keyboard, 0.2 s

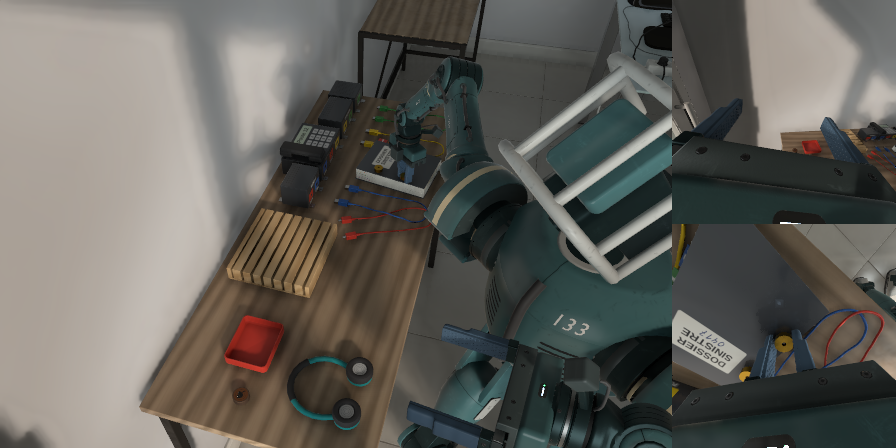R 174 1060 1238, -1 100 0, 51 0 -86, 23. L 98 555 322, -90 7 42, 43 17 89, 110. Base. Camera 1112, -1 71 70, 100 2 0

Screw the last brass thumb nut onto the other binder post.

R> d1 s1 e17 x23
